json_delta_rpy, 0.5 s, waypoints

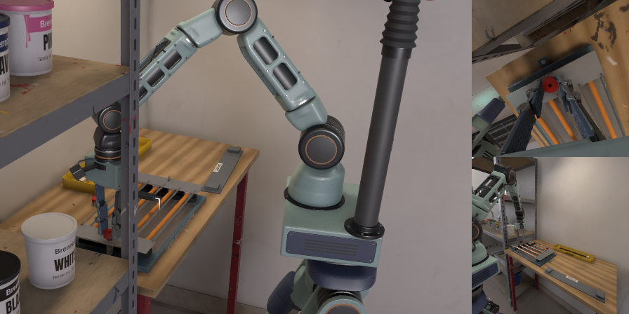R 500 147 68, 0 0 -100, 91 -40 0, 28. Base. Camera 124 1335 795, 7 -92 -39, -99 -11 7

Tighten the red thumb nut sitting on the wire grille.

{"arm": {"position": {"x": -0.4, "y": 0.4, "z": -1.1}, "rotation": {"roll": -0.3, "pitch": 0.2, "yaw": -63.6}, "grip": 0.00}}
